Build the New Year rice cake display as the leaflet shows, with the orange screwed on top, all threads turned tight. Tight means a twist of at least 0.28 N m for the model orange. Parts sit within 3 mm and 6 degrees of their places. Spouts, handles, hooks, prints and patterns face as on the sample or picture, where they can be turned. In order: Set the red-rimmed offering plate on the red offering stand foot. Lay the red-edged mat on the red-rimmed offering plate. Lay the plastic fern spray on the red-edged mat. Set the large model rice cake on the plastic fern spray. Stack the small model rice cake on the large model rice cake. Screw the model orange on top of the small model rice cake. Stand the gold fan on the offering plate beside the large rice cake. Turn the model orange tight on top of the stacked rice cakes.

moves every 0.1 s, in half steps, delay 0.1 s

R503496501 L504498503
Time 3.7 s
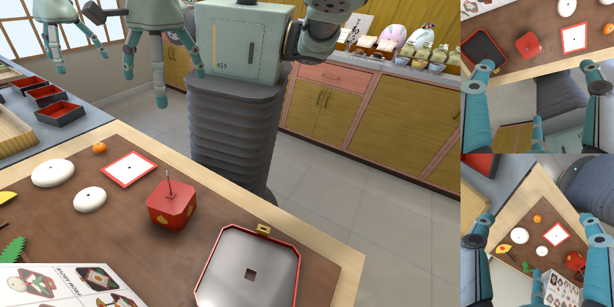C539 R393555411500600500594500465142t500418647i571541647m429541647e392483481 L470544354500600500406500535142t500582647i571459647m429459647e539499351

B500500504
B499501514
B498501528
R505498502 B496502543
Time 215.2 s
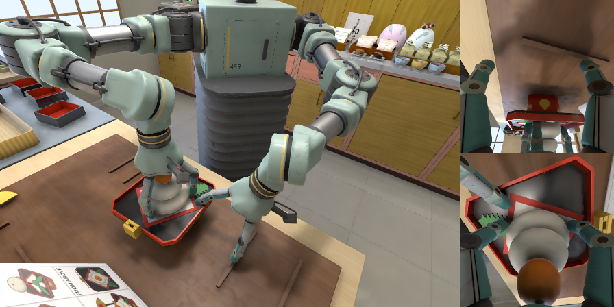C539 R467605337500600500402500479104t500439646i552530646m449529646e404536369 L504615327464592513514520403142t500582647i571459647m429458647e571553373

Rt500504500m501500500
Rt500501500
Rt500504501i492495501m507496500
Rt500510500i483490500m516490499 Lm505503503
Rt500516499i476486498m524486497
Rt500516499i477487498m523487497
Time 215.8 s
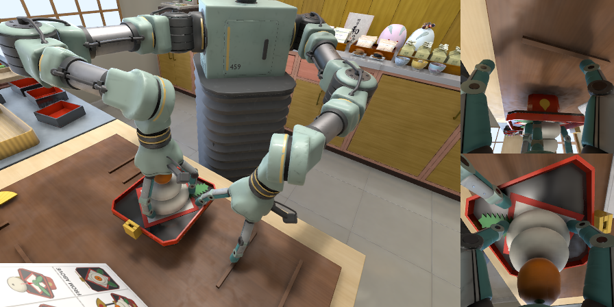C539 R467605337500600500402500479099t500442647i552530647m452527646e404536369 L504615327464592513514519403142t500582647i571459647m429459647e571553373

hold
hold
hold
Lm506504502
hold
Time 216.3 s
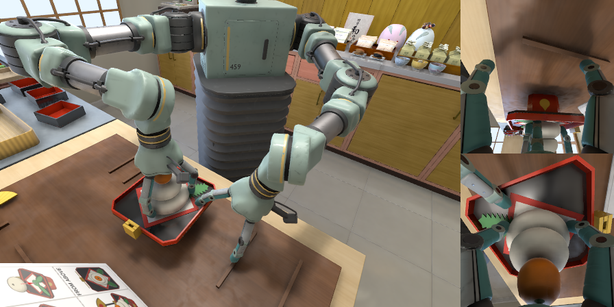C539 R467605337501600500402501479098t500443646i551529646m452527646e404536369 L504615327464592513514520403142t500582647i571459647m429459647e571553373

R501496502
R501494502
hold
R501492502
hold
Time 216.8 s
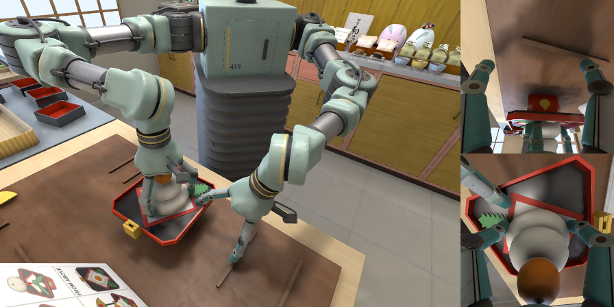C539 R467605337500600500402501479098t500443646i551529646m452527647e404536369 L504615327464592513514520403142t500582647i571459647m429459647e571553373

hold
hold
Lm505503502
hold
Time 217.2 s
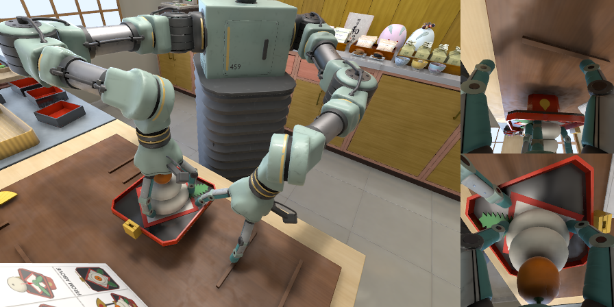C539 R466604337500600500402500479098t500443646i551529647m452527647e404536369 L504615327464592513514520403142t500582647i571459647m429459647e571553373

Ri477489498 L503498505
L501496506
L499496503m505502502
L498496496
L497496493
L496498491
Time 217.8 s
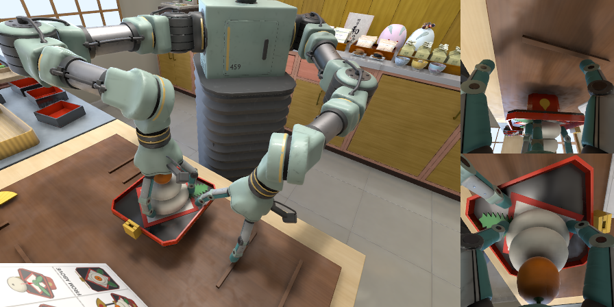C539 R467604337500600500402500479098t500443646i551529647m452527647e404536369 L504615326464592513514519403142t500582647i571459647m430459647e570553373

L496498491
L496498491m502503501
R503494503 L496498491
L496498491m501503501
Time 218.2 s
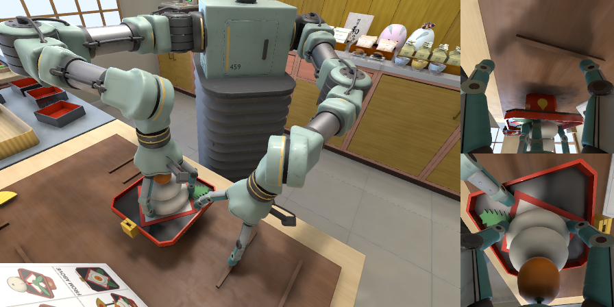C539 R466604337500600500402501479098t500443646i551529647m452527647e404536369 L503615324464592513514519403142t500582647i571459647m431458647e567552373

L497498493
Lm500503501
Lm500503501
Lm499503501
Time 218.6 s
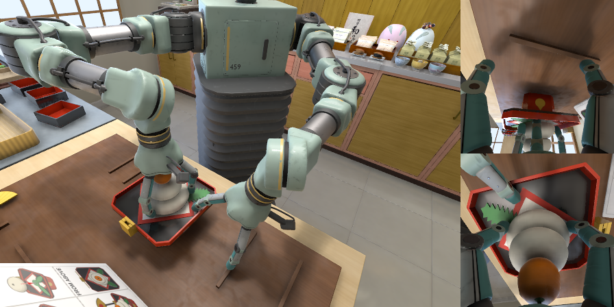C539 R467604337501600500402501479098t500443647i551530647m452527647e404536369 L502615322464592513514519403142t500582647i571459647m431459647e563552373

hold
Lm499502500
hold
Rm523489497
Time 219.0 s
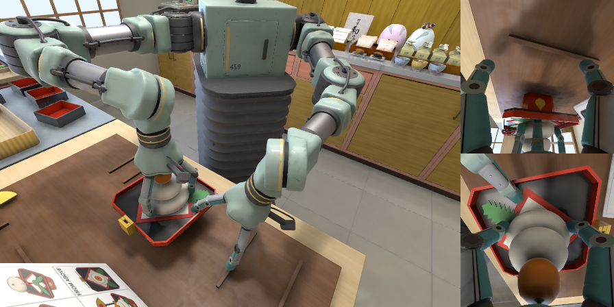C539 R467604337501600500402501479098t500443647i551530647m452527647e404536369 L502615322464592513514519403142t500582647i571459647m430460648e563552373

L503500505
Lm500500499
L506502508
L508500512m500499500
